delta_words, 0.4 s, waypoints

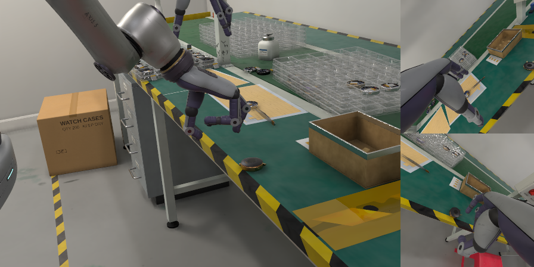R 5 345 845, 0 100 0, 99 0 14, 34, tips 17 13 126, 26 89 129, 6 36 98, -11 31 88. L -15 196 1131, 0 100 0, -100 0 -6, 106, tips 17 12 136, 28 -115 137, 6 -116 138, -18 -116 134. Camera 1190, -3 37 93, 100 9 0

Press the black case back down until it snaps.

done
